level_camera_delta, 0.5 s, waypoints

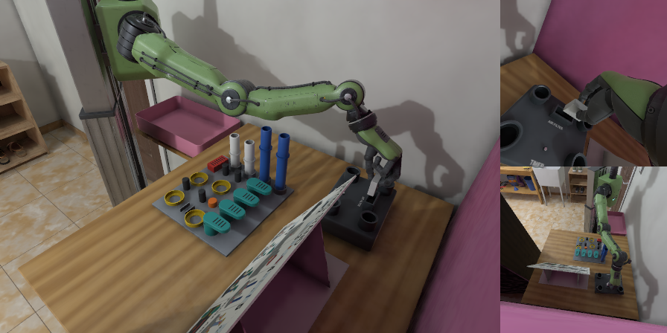R 320 504 606, -3 99 -14, 82 -5 -57, 11, tips 15 34 124, 25 60 125, 6 60 125, -10 43 56. Base. Camera 662, 0 61 79, 100 0 0

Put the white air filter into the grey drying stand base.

R504513505499499499489t502519493i497491497m499491495r500499501 B500500500
